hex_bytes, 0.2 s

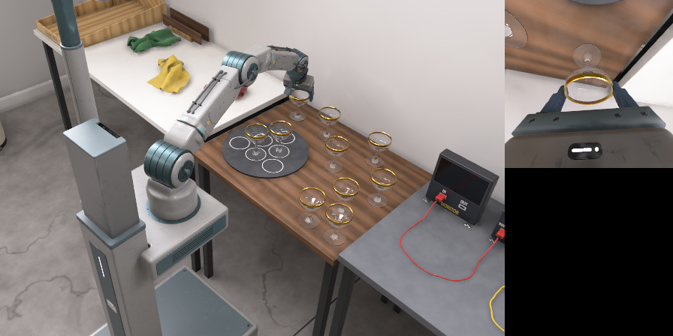R 221 1118 1761, 16 91 38, -92 0 39, 84. Base. Camera 1220, 2 65 76, 100 -3 0

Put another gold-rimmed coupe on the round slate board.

7D88157317F08077E6549800800800
